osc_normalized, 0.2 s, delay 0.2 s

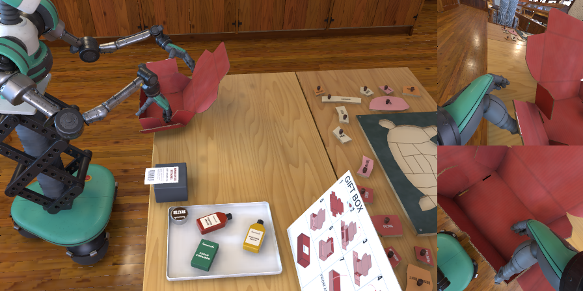R 514 -91 851, -46 -3 -89, 82 35 -44, 96, tips 14 -16 122, 21 106 124, 4 107 125, -12 107 122, -29 104 102. L 629 232 871, 2 -78 -63, -99 -8 6, 96, tips 15 12 123, 21 -105 124, 5 -106 126, -13 -107 122, -28 -105 102. Base. Camera 715 -1466 1892, 4 75 -66, 100 -6 -1

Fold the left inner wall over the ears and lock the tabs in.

[0.000, 0.000, 0.000, 0.000, 0.000, 0.000, -0.92, 0.000, 0.000, 0.000, 0.000, 0.000, 0.000, 0.000, 0.000, 0.000, 0.000, 0.000, 0.000, 0.000, 0.000, 0.000, 0.042, -0.186, -0.009, -0.070, 0.025, -0.006, -1.00, 0.000, 0.000, 0.000, 0.000, 0.000, 0.000, 0.000, 0.000, 0.000, 0.000, 0.000, 0.000, 0.000, 0.000, 0.000, 0.000, 0.000, 0.000]
